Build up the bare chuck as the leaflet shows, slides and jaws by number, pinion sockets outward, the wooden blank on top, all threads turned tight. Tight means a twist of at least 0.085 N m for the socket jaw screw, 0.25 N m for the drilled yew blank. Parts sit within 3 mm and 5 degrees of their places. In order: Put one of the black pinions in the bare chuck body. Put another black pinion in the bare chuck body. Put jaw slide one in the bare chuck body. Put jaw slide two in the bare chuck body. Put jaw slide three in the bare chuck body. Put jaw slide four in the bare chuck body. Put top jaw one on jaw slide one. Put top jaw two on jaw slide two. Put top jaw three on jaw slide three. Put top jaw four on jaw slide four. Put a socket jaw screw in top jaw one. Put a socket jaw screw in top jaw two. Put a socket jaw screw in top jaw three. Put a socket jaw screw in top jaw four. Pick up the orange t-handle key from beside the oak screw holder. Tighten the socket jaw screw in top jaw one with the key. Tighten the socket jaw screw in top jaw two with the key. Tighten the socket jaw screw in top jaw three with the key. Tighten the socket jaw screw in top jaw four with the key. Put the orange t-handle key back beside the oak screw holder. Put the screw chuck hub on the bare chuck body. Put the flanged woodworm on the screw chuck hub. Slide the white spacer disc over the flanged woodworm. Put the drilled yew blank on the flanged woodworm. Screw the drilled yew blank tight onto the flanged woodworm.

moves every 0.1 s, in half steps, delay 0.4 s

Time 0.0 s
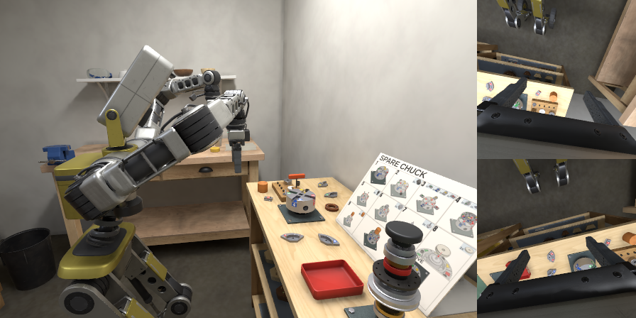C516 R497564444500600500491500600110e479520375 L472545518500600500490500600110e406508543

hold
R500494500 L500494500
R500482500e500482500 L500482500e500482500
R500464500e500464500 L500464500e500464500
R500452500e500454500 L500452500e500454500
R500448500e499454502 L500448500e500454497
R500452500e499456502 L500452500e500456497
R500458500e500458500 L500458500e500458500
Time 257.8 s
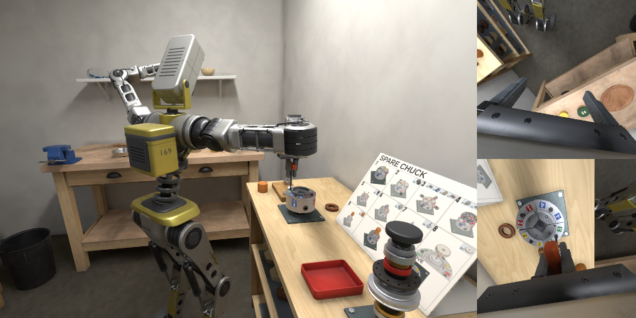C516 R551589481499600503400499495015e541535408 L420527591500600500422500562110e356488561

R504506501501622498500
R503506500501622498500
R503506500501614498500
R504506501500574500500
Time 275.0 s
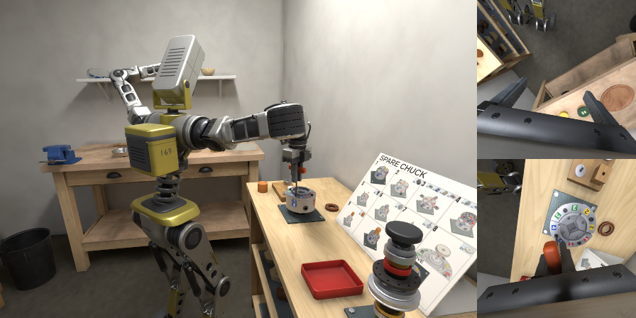C516 R553587464502600497571501570015e529521398 L420526591500600500422500562110e356488561

R500494503500382500500
R499494502499382502500
R499496502499382502500
R499496502500382500500
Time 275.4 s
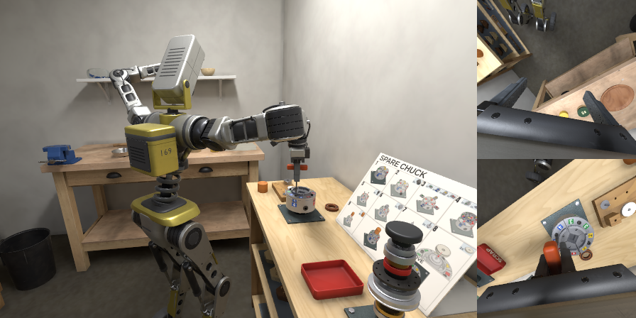C516 R553586464503600499496501600015e528522397 L420526591500600500422500562110e356488561

R499494502500382500500
R500494500500382500500e500510497
R500496500500382500500
R497496500500382500500
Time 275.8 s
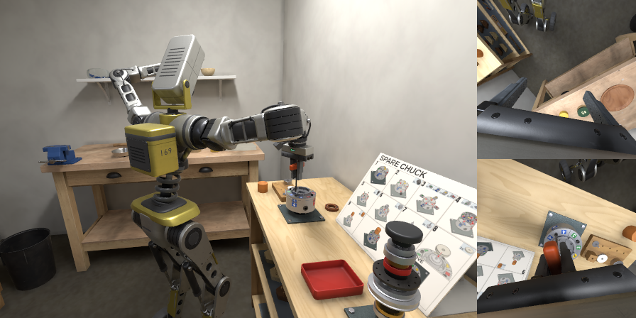C516 R553585465502600501429501570015e528522397 L420526591500600500422500562110e356488561

R497494500500382500500
R498494499500382500500
R498496499500382500500
R498496499500382500500
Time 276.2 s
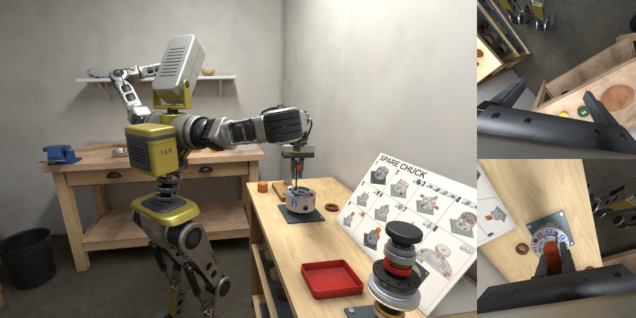C516 R553583465500600503400501492015e527523396 L420526591500600500422500562110e356488561

R498494499500382500500
R498494499500382500500e509516505
R500496500500390500500
R501498498500430500500
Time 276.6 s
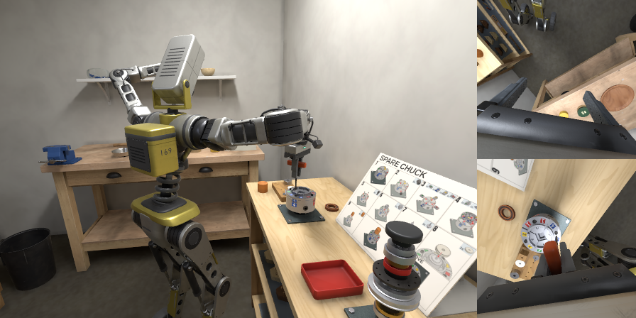C516 R552582465498600502441501419015e528524396 L420527591500600500422500562110e356488561

hold
hold
R500500500500500500500
hold
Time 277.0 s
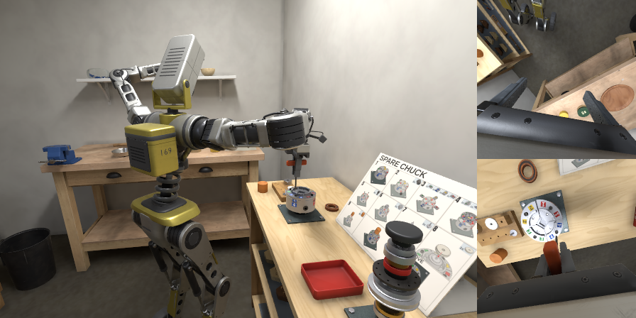C516 R552581464497600500520501402015e529527397 L420527591500600500422500562110e356488561

R500504500
R500522500
R500542500498500499500
R500538500
R500522503501508498500
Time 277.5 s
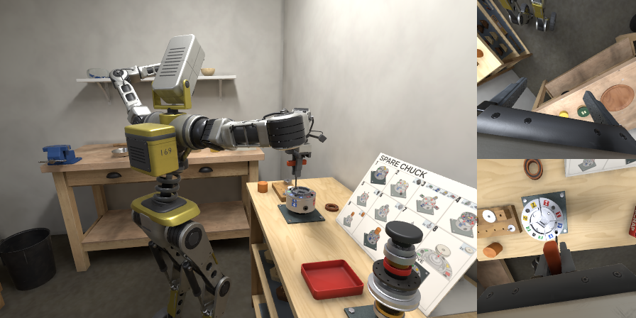C516 R552582464497600500522501402015e529526397 L420527591500600500422500562110e356488561

R500512503501548498500
R502512504500594500500
R503512505502618501500
R503512503503622500500
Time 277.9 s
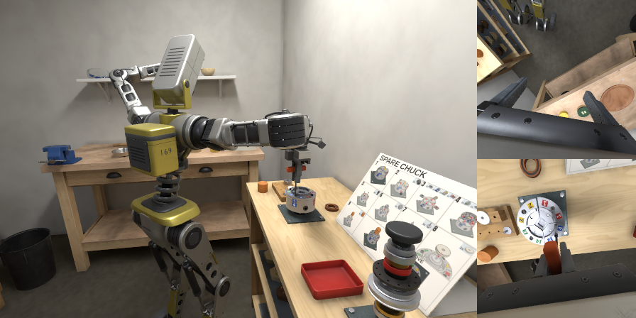C516 R552587464497600499521500402015e530526397 L420526591500600500422500562110e356488561

R503512503501622498500e495498496
R503512503500622500500e498502499
R503512503500622500500
R503512503500624500500
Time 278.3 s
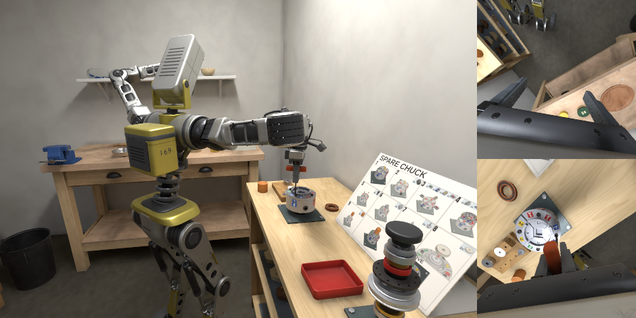C516 R552587465498600501457500410015e529525397 L419527591500600500422500562110e356488561

R503512500501624498500
R503512500501622498500
R503512500500622500500
R503512500500624500500e504502501
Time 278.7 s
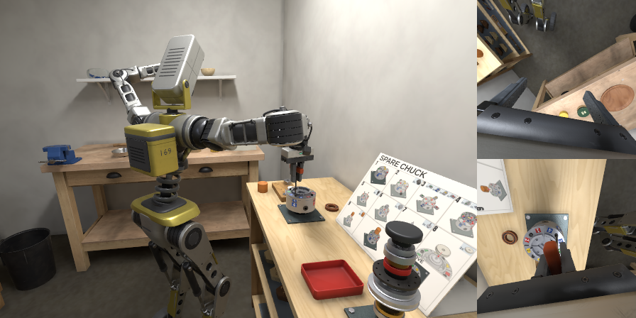C516 R553587465500600502403501476015e529525396 L419527591500600500422500562110e356488561

R503512500502624501500e503504500
R501512498502622501500e505504504
R501512498500622500500
R500512500500624500500
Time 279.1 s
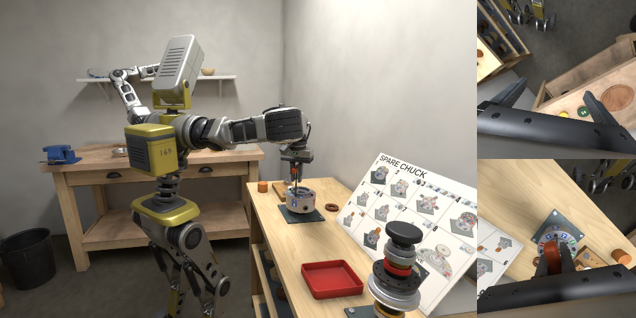C516 R553587465502600501420501560015e528523397 L419527591500600500422500562110e356488561

R498512499502624501500
R498512499502622501500
R498512499502622501500
R497510500500616503500
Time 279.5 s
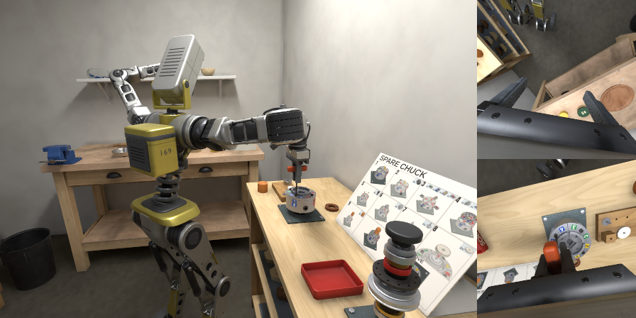C516 R553588465504600499496501600015e529524397 L419527591500600500422500562110e356488561

R497504500500574503500
R497498500502522501500
R497494500502458501500e495506493
R500492500500410500500
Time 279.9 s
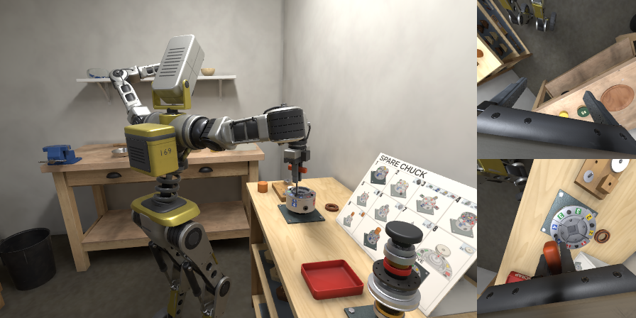C516 R553588464503600497575500567015e530523398 L419527591500600500422500562110e356488561

R502492501500388500500
R502494501499384502500
R499494502499382502500
R499494502500382500500
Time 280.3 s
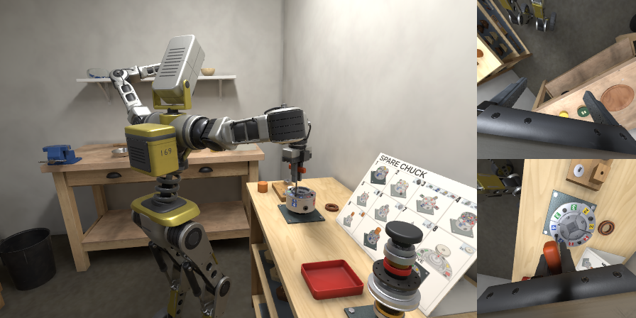C516 R553587464502600498567500574015e529524397 L420526591500600500422500562110e356488561

R500494500500382500500
R502496501500382500500
R500496503500382500500e498508496
R499496502500382500500
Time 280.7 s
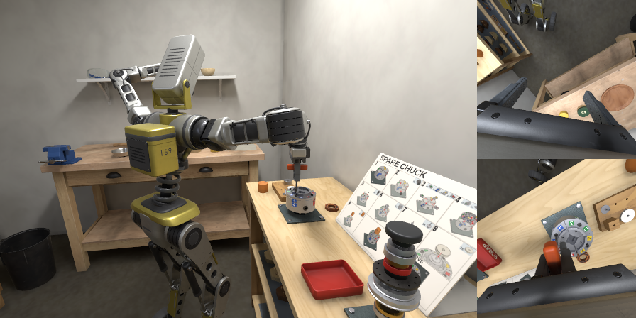C516 R553585465503600500488501599015e528523397 L420526591500600500422500562110e356488561

R497496500499382502500
R497494500499382502500
R499494502500382500500
R500494500500382500500
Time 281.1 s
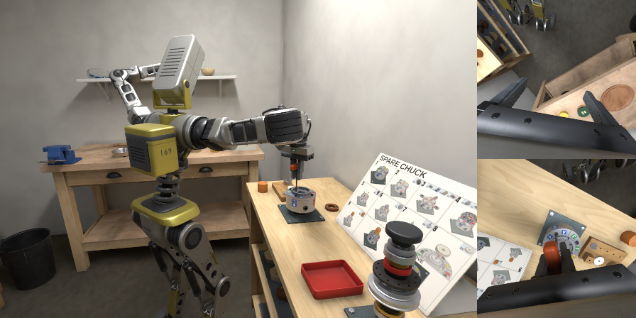C516 R553584465502600502423501564015e528524396 L420526591500600500422500562110e356488561

R498496499500382500500
R498496499500382500500e504514501
R498496499500384500500
R500494500500382500500
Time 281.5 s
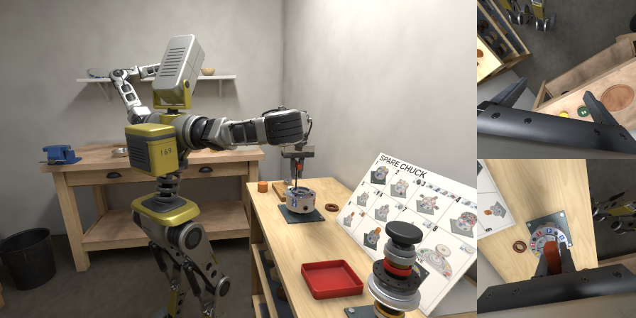C516 R553583465500600502401500484015e528524396 L420527591500600500422500562110e356488561

R498494499500382500500
R498494499500390500500
R500498500500430500500
hold
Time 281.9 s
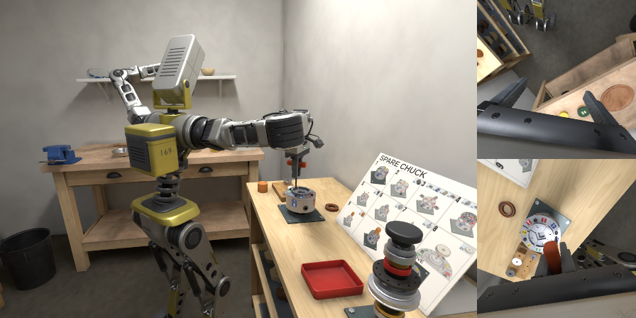C516 R552582465498600502447500415015e528526396 L420526591500600500422500562110e356488561

R501500498500496500500
hold
hold
R500524500
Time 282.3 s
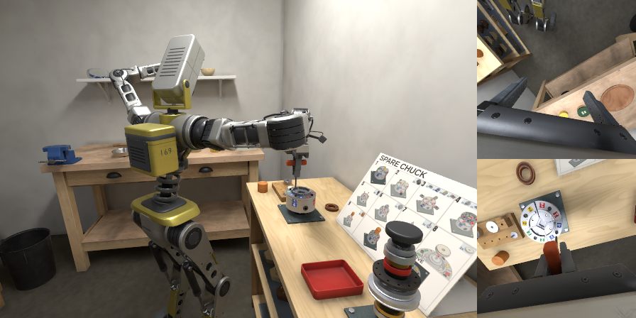C516 R552582465497600500508500400015e529527397 L420527591500600500422500562110e356488561

R500544500
R498540499
R500522500500508500500
R500512503500548500500
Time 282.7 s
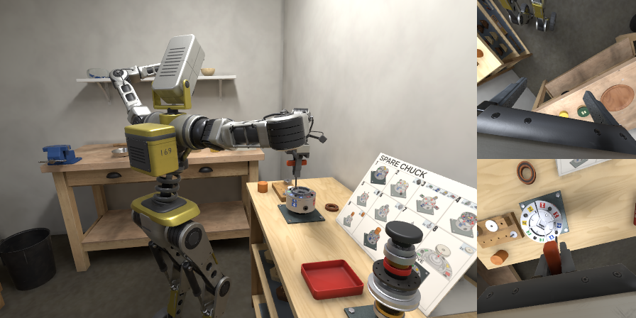C516 R552582465497600500508500400015e529527397 L420527591500600500422500562110e356488561

R502512504499594502500
R502512504500618500500e500502500
R500512503500622500500e497500497
R502512501500622500500e497498497
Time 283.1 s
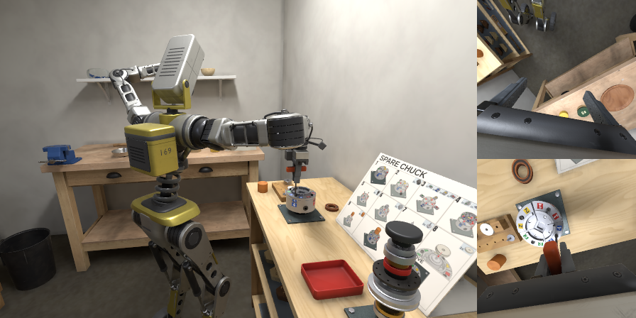C516 R552588464498600500502500400015e529527397 L419527591500600500422500562110e356488561

R502512501502622501500e497496500
R502512501502622501500e497494500
R502512501500624500500e500498500
R502512501500624500500
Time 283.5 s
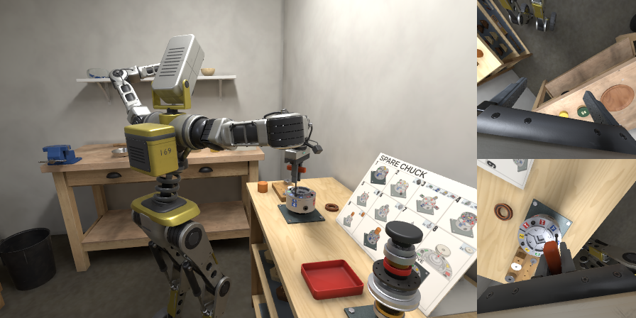C516 R553588465499600502428500431015e529526397 L419527591500600500422500562110e356488561

R502512501502622501500
R502512501502622501500
R502512501500622500500
R502512501500624500500
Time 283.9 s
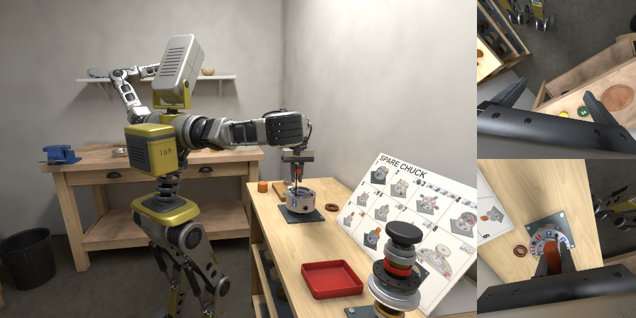C516 R553588465501600502401501513015e528525396 L419527591500600500422500562110e356488561

R502512501503624500500
R500512500503622500500e502502501
R500512500500622500500e506508502
R500512500500622500500e506504502
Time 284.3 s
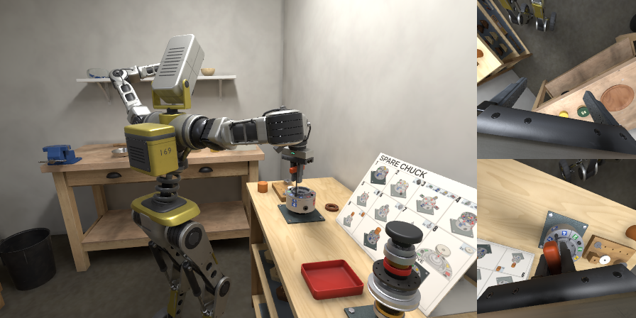C516 R553588465503600500457501590015e529524397 L419527591500600500422500562110e356488561

R500512500502624501500e506502505
R500512500503624500500e503502503
R499510502503614500500
R499504502502574501500
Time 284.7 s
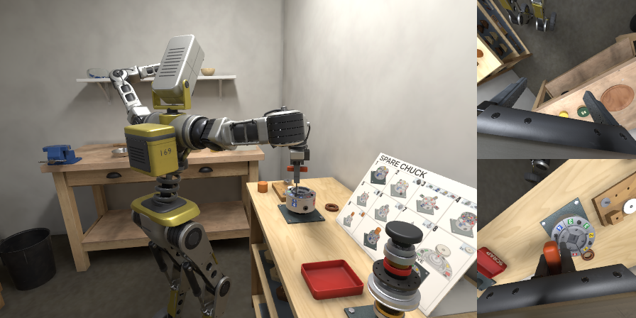C516 R553588465503600498532501595015e529525397 L419527591500600500422500562110e356488561

R499498502502522501500
R499494502502456501500
R500490500500406500500
R500494500500384500500
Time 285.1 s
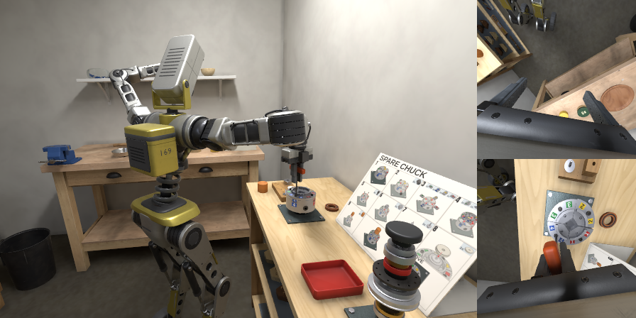C516 R553588464502600497591500541015e530525398 L420527591500600500422500562110e356488561

R502496501500380500500
R502496501500378500500
R499494502500378500500e495508493
R499496502499378502500
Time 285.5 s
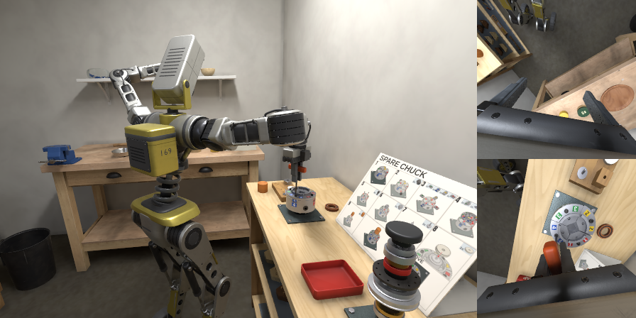C516 R553587464502600498560500580015e529524397 L420526591500600500422500562110e356488561

R499496502499378502500
R499496502499378502500
R499496502500378500500
R500496500500378500500
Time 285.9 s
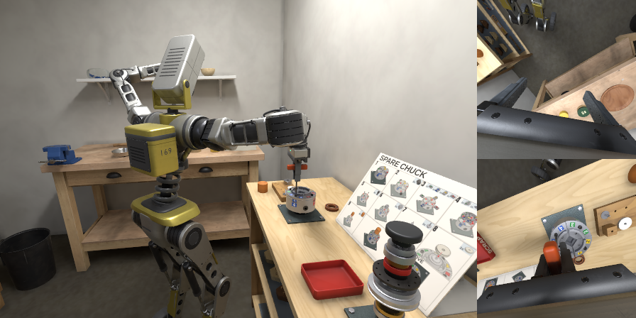C516 R553586465503600500476500597015e528525396 L420526591500600500422500562110e356488561

R500496500500378500500
R500496500500378500500
R497496500500378500500e501510498
R497496500500378500500
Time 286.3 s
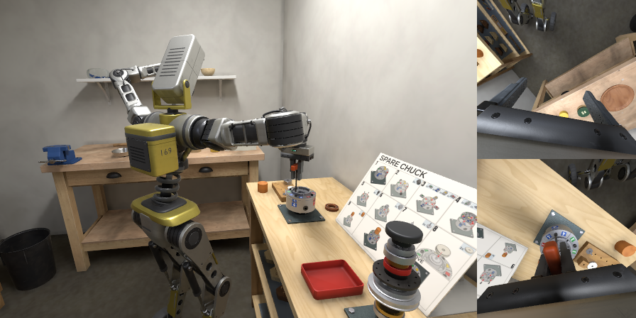C516 R553585465501600502415500552015e528525396 L420527591500600500422500562110e356488561

R498496499500376500500
R498496499499376502500
R498496499499378502500
R500496500500378500500
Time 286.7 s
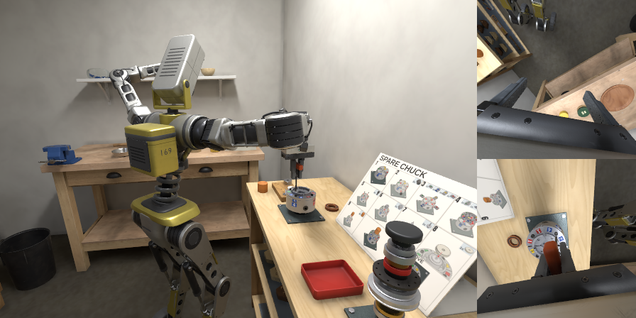C516 R552584465499600502410500457015e528527396 L420527591500600500422500562110e356488561

R501496498502378501500
R500494497500378500500e504512501
R500496497500386500500
R500498500500426500500
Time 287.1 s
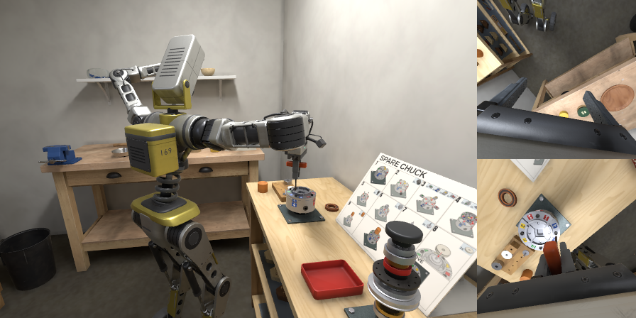C516 R552583465497600500477500403015e529527397 L420527591500600500422500562110e356488561

hold
R500500500500496500500
hold
R500500500500492500500
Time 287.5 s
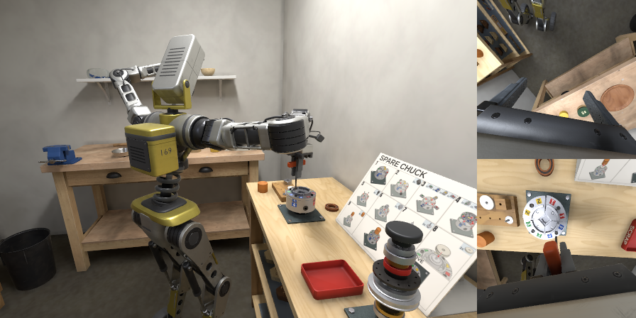C516 R552582464498600498550500413015e530529397 L420526591500600500422500562110e356488561

R500498500500450500500
R501496498500414500500
R501496498500434500500
R500498500500474500500
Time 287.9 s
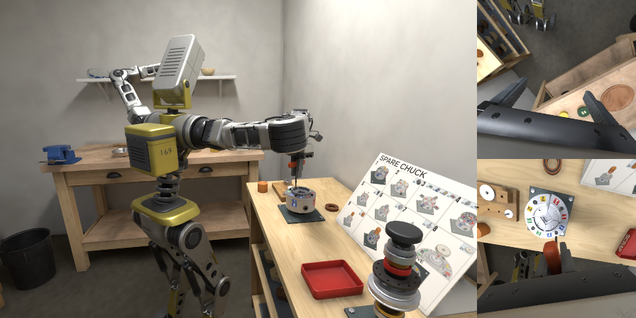C516 R552582464498600498552500415015e530529397 L420527591500600500422500562110e356488561

hold
hold
R501524498500500500500
R501544498
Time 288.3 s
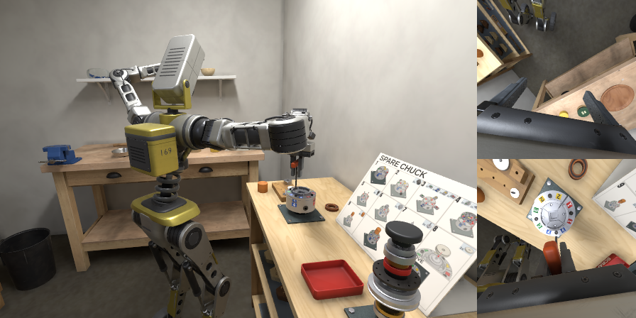C516 R552582464499600497583500444015e530529397 L420527591500600500422500562110e356488561

R500540500
R500522500500508500500
R500512503500548500500
R500512503500592500500
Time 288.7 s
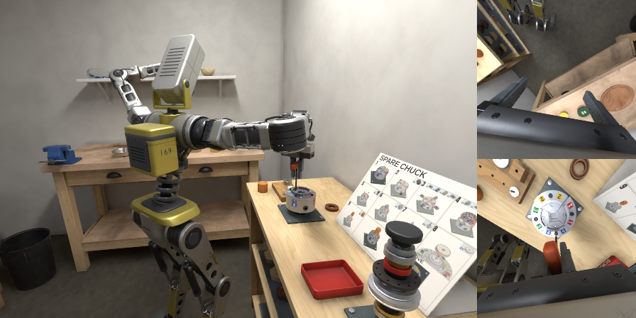C516 R553585464498600497584500445015e530529397 L420527591500600500422500562110e356488561

R500512503500614500500
R500512503500620500500e498500499
R500512503500622500500e498502499
R500512503503622500500e494498498
